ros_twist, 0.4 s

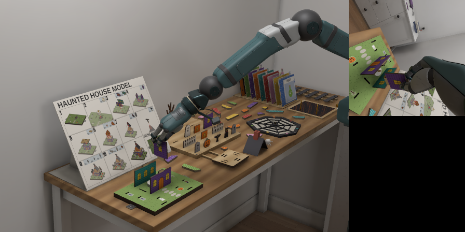R 656 -463 951, 1 -53 -85, 100 -6 5, 0, tips 16 40 124, 21 55 125, 4 55 125. Base. Camera 1850 533 1620, -74 -58 -35, -63 78 3

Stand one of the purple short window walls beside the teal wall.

twist: {linear: {x: 0.174, y: 0.005, z: -0.008}, angular: {x: 0.04, y: -0.02, z: 0.09}}
gripper: {position: 0.000}
thumb: {thumb_x: 0.000, thumb_y: 0.000, thumb_z: 0.000}
index: {index_x: 0.000, index_y: 0.000, index_z: 0.000}
middle: {middle_x: 0.000, middle_y: 0.000, middle_z: 0.000}
cmd_vel: {linear: {x: 0.000, y: 0.000}, angular: {z: 0.000}}
